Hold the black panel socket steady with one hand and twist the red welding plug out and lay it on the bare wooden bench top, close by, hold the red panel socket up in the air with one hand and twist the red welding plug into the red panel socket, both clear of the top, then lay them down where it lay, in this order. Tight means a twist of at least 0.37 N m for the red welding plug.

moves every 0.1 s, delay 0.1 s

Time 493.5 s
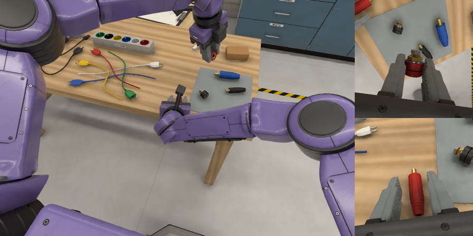C555 R503643373510546588599499489039e560570295 L527599379521595521569470566027e446543320

hold
hold
hold
R500500500500500500461
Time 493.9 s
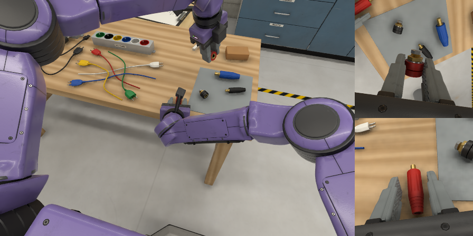C555 R503645374510546588599499489039e560573295 L527599379521595521569470566027e446543321

hold
hold
hold
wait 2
R500490498
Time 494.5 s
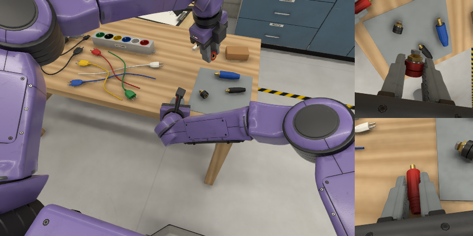C555 R502645374510546588599499489020e559573295 L527599379521595521569470566027e446543321

R501479496
R507464492500500501500e517473497
R513456489499500503500e527468495
R515461489495501514500e540472493
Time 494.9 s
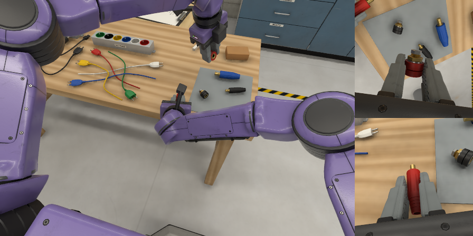C555 R503639372509546588599500490020e561569294 L527599379521595521569470566027e446543320

R516471490491502526500e550480491
R518479491488502536500e561489487
R522481490487502541500e568495482 L500500500
R526480490487501542500e572500476
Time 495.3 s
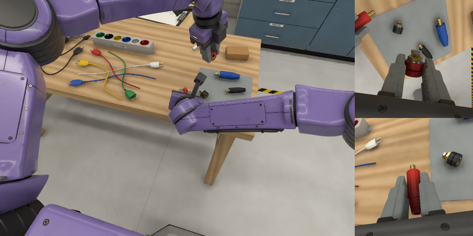C555 R509630369498555584596525487020e575562292 L527599379521595522569470566027e446543321

R529478489487501543500e572504470
R529477489487501543500e570508465
R530477489486501543500e564510462
R530476489486501543500
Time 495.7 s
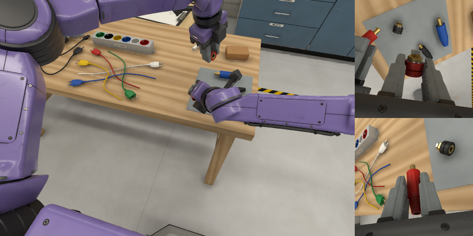C555 R517623366472559576575562479020e597562284 L527599379521595522569470566027e446543321

R530476489486501543500
R530475488486501543500
R529475488486501543500
R528474490488502541500e508455473
